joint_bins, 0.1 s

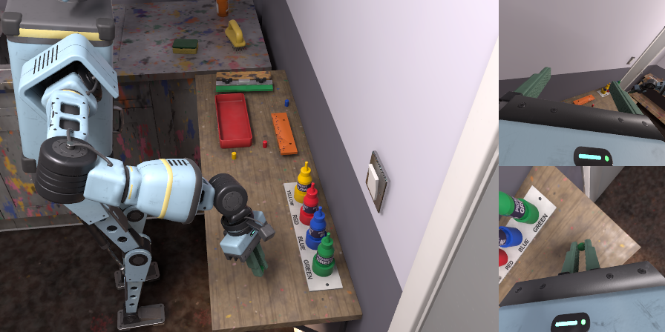R joints 37 101 -48 100 -104 53 55, 359 -660 988, 28 -27 -92, -69 -73 1, 13. L joints 85 75 -55 126 91 -25 -165, 472 211 1313, 68 -73 -11, -72 -68 13, 110. Torso joints 505. Base. Camera 178 -1293 1898, 18 72 -68, 97 -24 0

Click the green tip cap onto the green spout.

133 114 143 120 123 147 117 0 128 128 128 128 128 128 128 255 128 128 128 128
